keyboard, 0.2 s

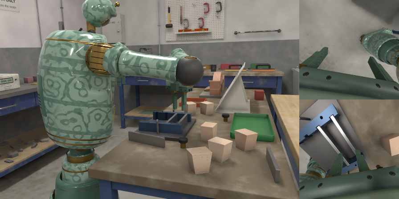R 122 257 1107, 0 100 0, 77 0 -63, 34. L -184 209 1613, 1 100 -1, -13 -1 -99, 110. Base. Camera 368, -1 19 98, 100 3 0

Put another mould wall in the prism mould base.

R> d19 r1 s36 e14
